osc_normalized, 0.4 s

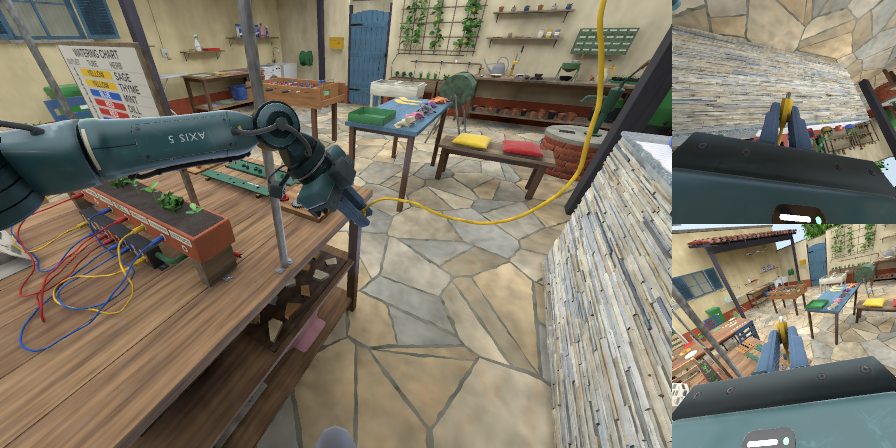R 514 -209 816, 98 18 -8, 18 -98 -3, 13. L 510 -49 319, 6 -65 -75, 90 -29 32, 13. Base. Head 0 35. Camera 118 0 580, 81 0 -58, 0 -100 0

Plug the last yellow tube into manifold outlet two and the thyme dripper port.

[-0.184, -0.133, -0.598, -0.038, 0.387, -0.062, 1.00, -0.191, 0.535, 0.287, 0.390, -0.325, -0.372, 1.00, 0.000, 0.000, 0.000, 0.000, 0.000]
